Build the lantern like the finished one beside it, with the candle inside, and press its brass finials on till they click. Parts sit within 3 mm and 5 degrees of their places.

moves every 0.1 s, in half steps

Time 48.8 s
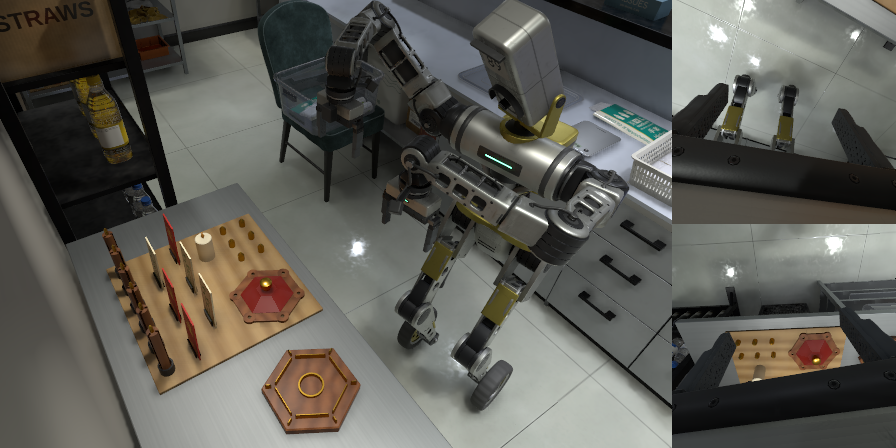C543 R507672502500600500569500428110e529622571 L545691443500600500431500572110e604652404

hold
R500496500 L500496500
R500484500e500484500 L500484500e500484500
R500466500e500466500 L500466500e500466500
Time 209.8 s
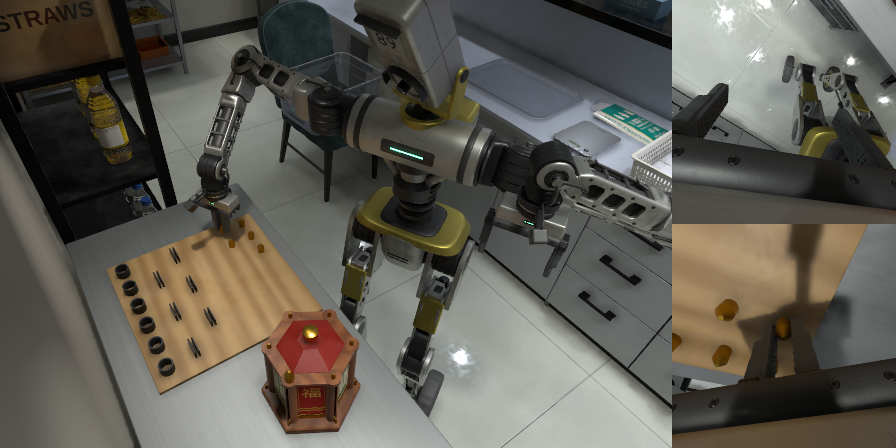C543 R426744500500600500410500545017e449646553 L587666402500600500412500548110e654639397

R514430461
R520424443
R527426427e482510481
R534432418
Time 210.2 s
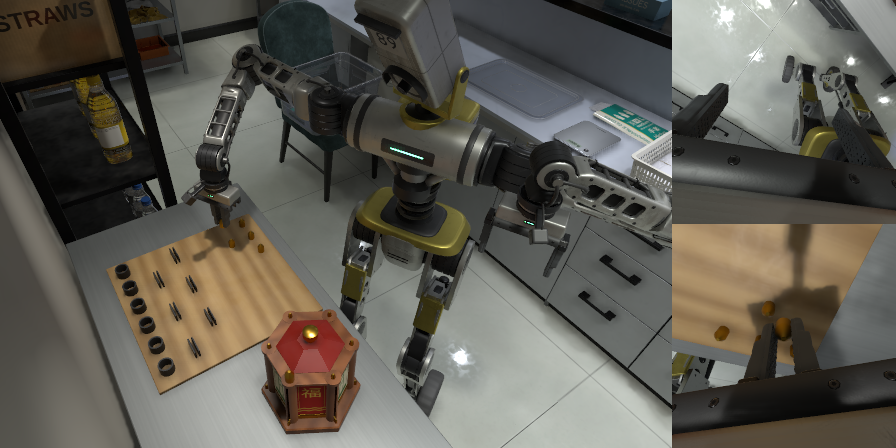C543 R430728488500600500410500545017e449646553 L588666402500600500412500548110e654639397

R536438415
R537442413
R541446411
R544450411
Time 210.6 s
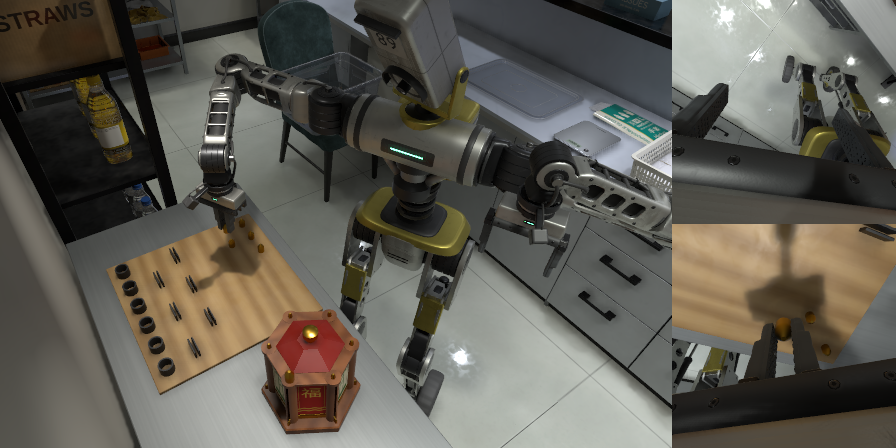C543 R438715469500600500410500544017e438647540 L588666402500600500412500548110e654639397

R544452411
R545454409
R548456409e466484392
R548458409e474478388
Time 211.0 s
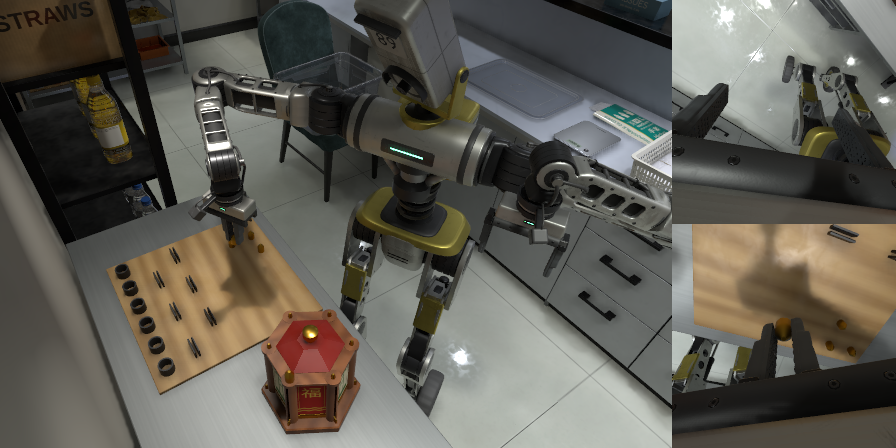C543 R448705449500600500410500545017e428645518 L587666402500600500412500548110e654638397

R550460410e484474388
R552462409
R552462409
R555466409
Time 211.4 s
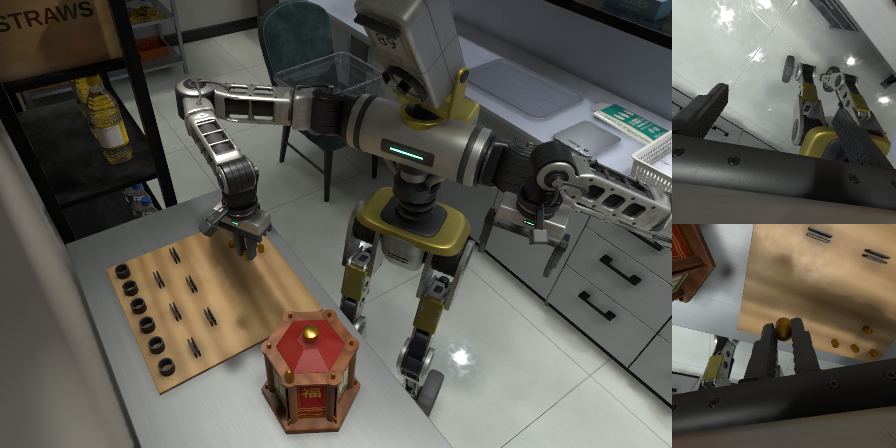C543 R458697429500600500410500545017e426640493 L588666402500600500412500548110e654639397

R557468410
R560470410
R560472410e540476400
R561474411
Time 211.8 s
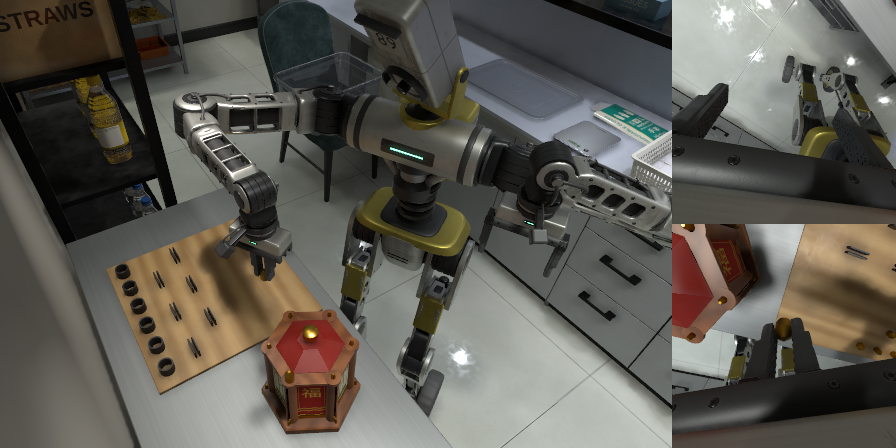C543 R471690409500600500411500545017e432635470 L587666402500600500412500548110e654639397

R561478411
R564482411
R566486412
R567492413
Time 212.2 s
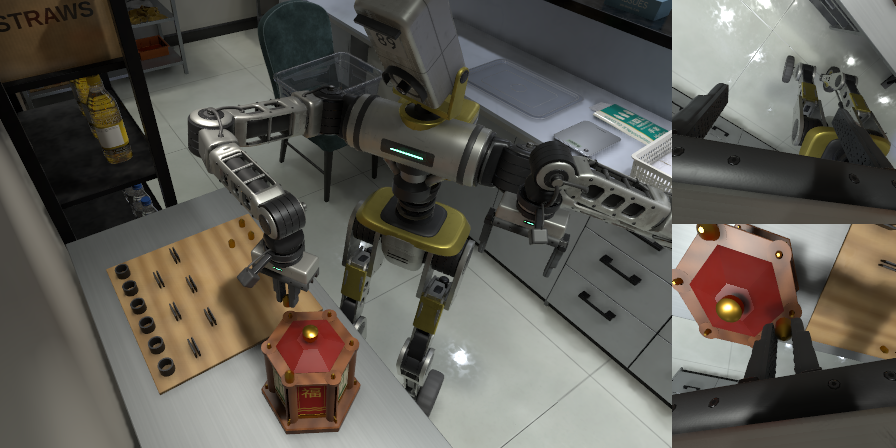C543 R484686390500600501411500545017e445633450 L587666402500600500412500548110e654639397

R567498413
R569508414
R568522419
R557542433
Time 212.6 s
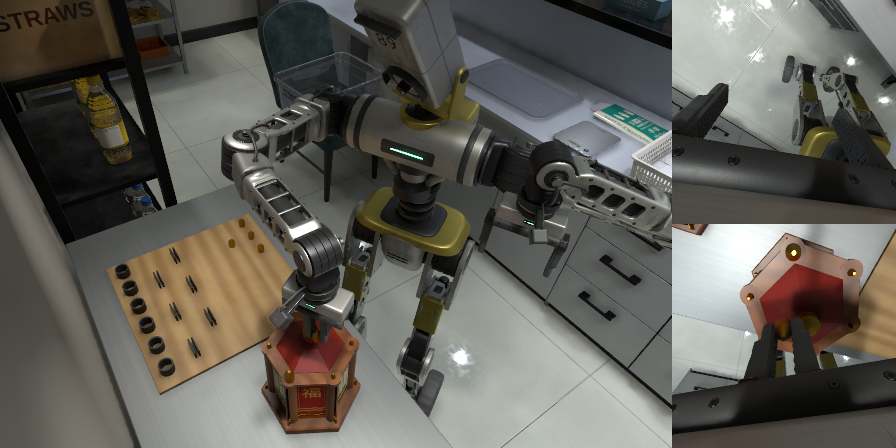C543 R499687371500600501411500545017e464634434 L588666402500600500412500548110e654639397

R543556449
R523550470
R507538488
R500520497
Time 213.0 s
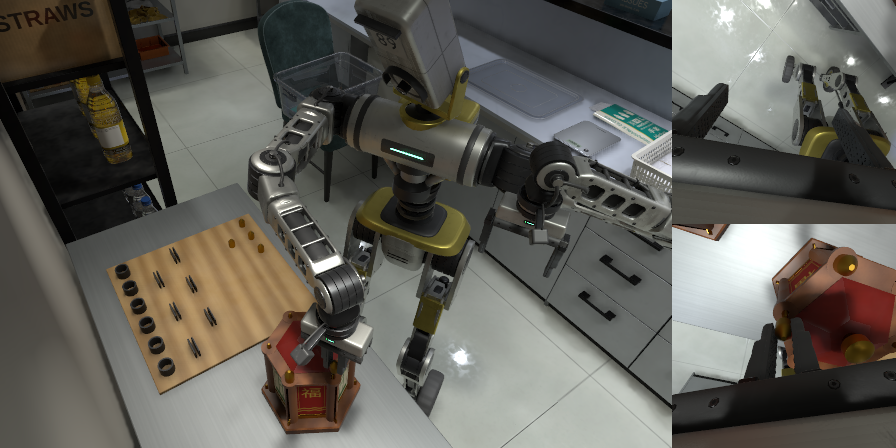C543 R505697364500600500410500545017e474640429 L588666402500600500412500548110e654639397

hold
hold
R497506500
R494512501
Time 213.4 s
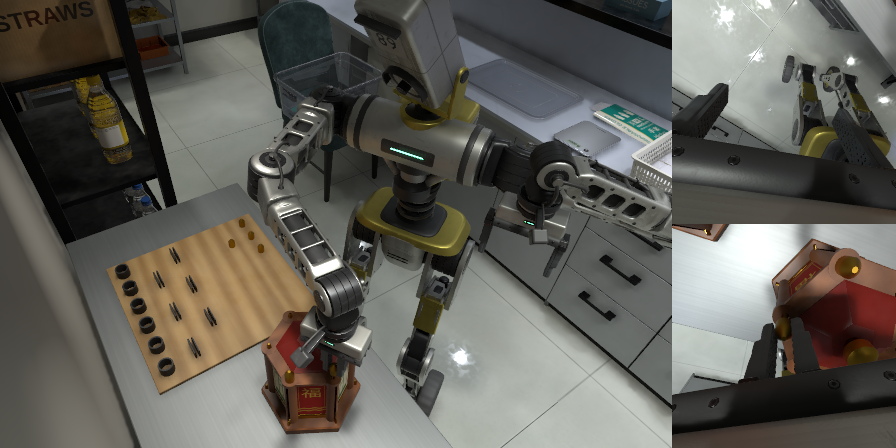C543 R505699364500600500410500545017e474641429 L588666402500600500412500548110e654639397

R497516500
R500518500
R500518500
R500516500500500500516
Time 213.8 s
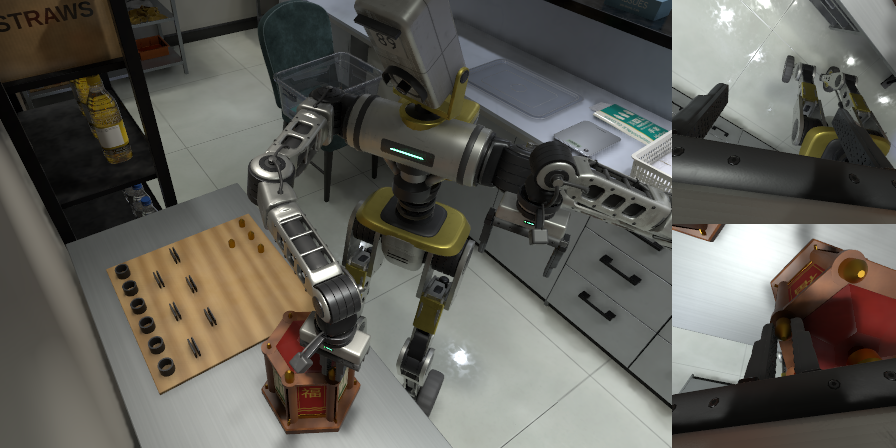C543 R505703364500600500410500545017e474643429 L588666402500600500412500548110e654639397

R500510500
hold
hold
R500496500
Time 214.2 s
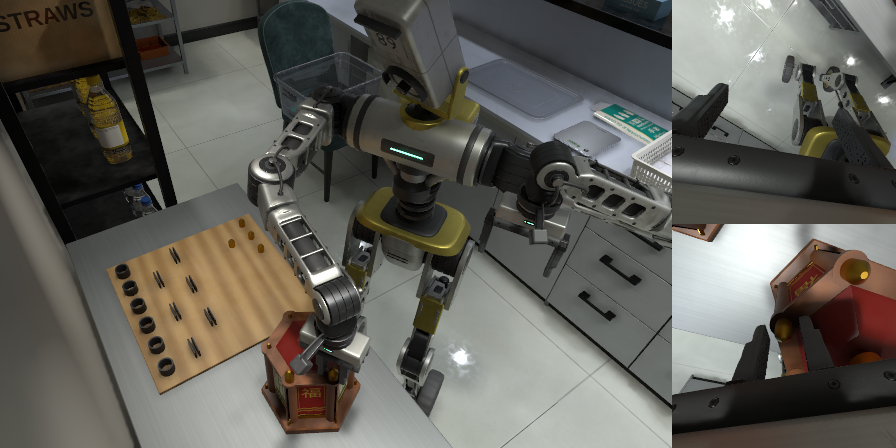C543 R505704364500600500410500545033e474644429 L588666402500600500412500548110e654639397

R500482500
R500466500
R500470500
R500484500
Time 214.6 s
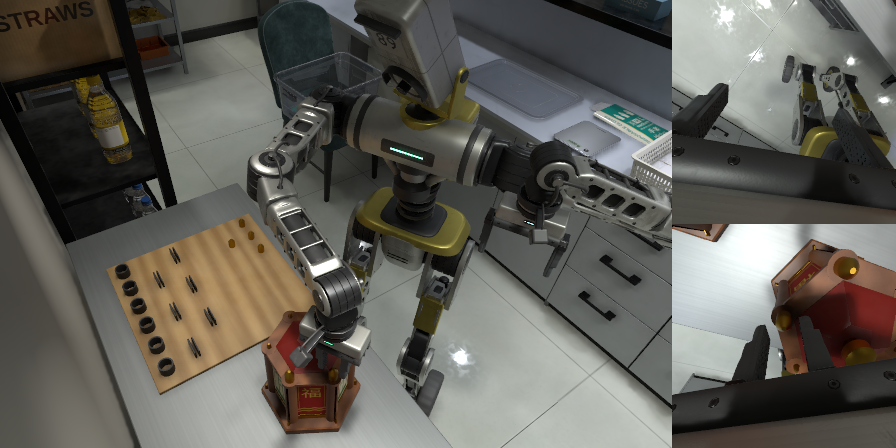C543 R505698364500600500410500545033e474641429 L588666402500600500412500548110e654639397

R500494500
hold
hold
R500500500500500500467
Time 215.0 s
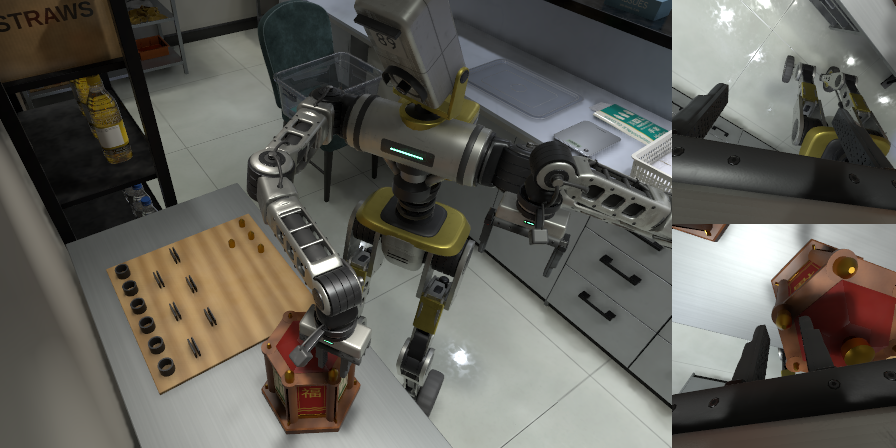C543 R505698364500600500410500545033e474641429 L588666402500600500412500548110e654639397

hold
hold
hold
R500502500
R500510500
